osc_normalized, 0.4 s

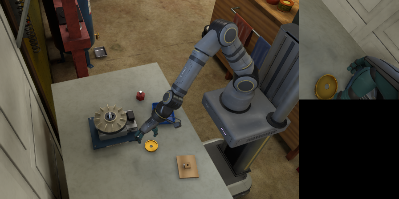R 520 49 59, 0 0 -100, 100 8 0, 61, tips 13 3 105, 18 76 105, 4 77 105. Base. Camera 758 606 1011, -26 -60 -76, -94 34 4

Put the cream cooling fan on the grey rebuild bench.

[0.298, -0.305, 0.365, -0.004, -0.004, -0.295, -0.52, 0.000, 0.000, 0.000, 0.000, 0.000, 0.000, 0.000, 0.000, 0.000, 0.000, 0.000, 0.000]
